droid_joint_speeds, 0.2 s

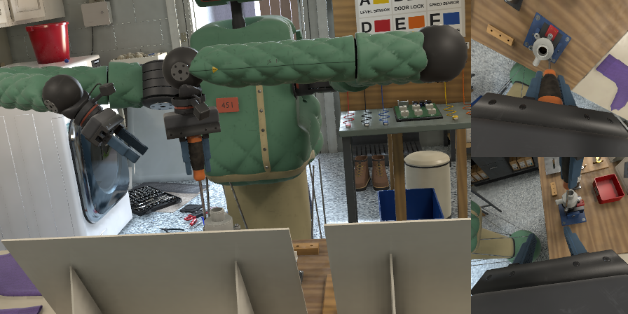R joints 118 72 -111 133 -52 51 139, 552 -193 244, 0 71 -70, 100 0 0, 55. L joints 99 27 -87 115 100 -93 104, 622 -43 220, 0 0 -100, 27 -96 0, 29. Torso joints 630. Camera 1869 259 584, -95 -17 -27, -14 98 -12

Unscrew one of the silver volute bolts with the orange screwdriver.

[0.00, 0.00, 0.00, 0.00, 0.00, 0.00, 0.00, 0.50, -0.09, -0.01, 0.10, -0.01, -0.04, -0.09, -2.00, 1.00, -0.002]
